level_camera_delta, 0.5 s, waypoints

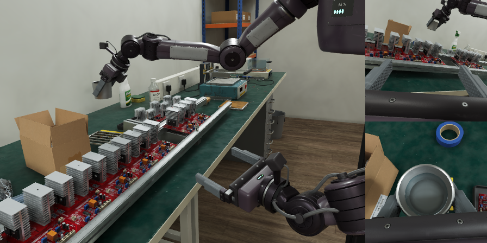R -314 210 1065, -62 77 15, 25 1 97, 69. L 72 294 580, -67 -9 74, 74 -20 64, 110. Camera 428, -1 31 95, 100 4 0

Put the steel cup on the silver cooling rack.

R462496518501501501490 L500500500500500500500
